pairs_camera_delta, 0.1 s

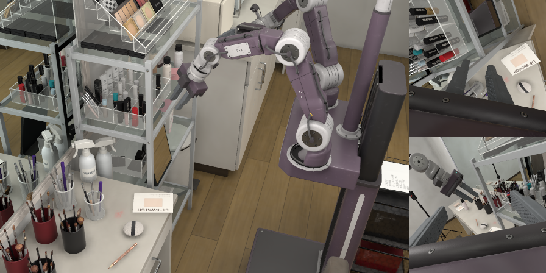R 101 -365 1898, -70 45 -56, -70 -28 66, 110. L -98 -121 1723, -47 56 69, 46 82 -34, 30. Camera 1307, 5 -81 -59

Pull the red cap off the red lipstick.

R: position x=+0 y=+0 z=+0 rotation rx=+0.0 ry=-0.1 rz=+0.0 | L: position x=-26 y=-9 z=+36 rotation rx=-11.8 ry=+1.5 rz=+9.6
